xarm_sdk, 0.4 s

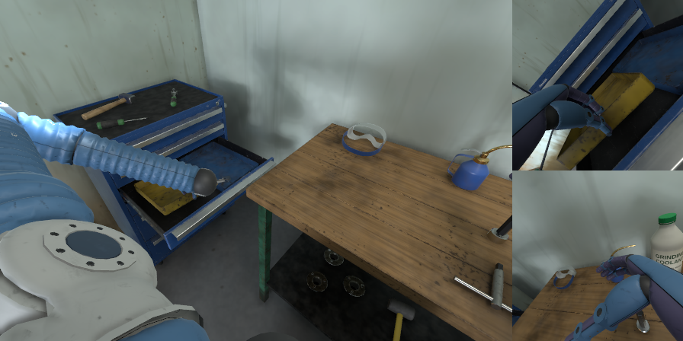R 766 -98 1124, 4 89 -45, 99 -9 -9, 116, tips 15 -27 139, 23 111 142, 6 111 142, -11 111 137. L 407 704 790, 4 28 -96, -15 -95 -28, 3, tips 15 -32 144, 23 -51 142, 6 -51 141, -11 -51 138. Head 41 37. Camera 69 60 1449, 58 52 -62, 66 -75 -2
right.set_servo_cartesian([765.7, -97.9, 1123.5, -168.8, -62.6, 74.6])
right.set_gripper_position(850)
right.move_thumb(15.0, -27.0, 138.7)
right.move_index(23.0, 110.7, 142.2)
right.move_middle(6.0, 111.0, 142.1)
right.move_ring(-10.5, 111.5, 137.5)
left.set_servo_cartesian([406.7, 703.6, 790.4, -163.7, 0.4, -8.8])
left.set_gripper_position(23)
left.move_thumb(14.9, -32.4, 144.0)
left.move_index(22.6, -50.5, 141.6)
left.move_middle(5.7, -50.6, 140.9)
left.move_ring(-10.8, -50.9, 138.0)
head.move(41.4, 37.4)

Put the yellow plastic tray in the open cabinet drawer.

right.set_servo_cartesian([766.1, -97.5, 1123.4, -168.9, -62.7, 74.7])
left.set_servo_cartesian([406.6, 703.6, 728.4, -172.4, 0.2, -5.1])
left.set_gripper_position(0)
left.move_thumb(16.2, -53.1, 142.0)
left.move_index(20.0, -36.8, 134.7)
left.move_middle(5.3, -45.8, 138.4)
left.move_ring(-10.4, -46.3, 135.7)
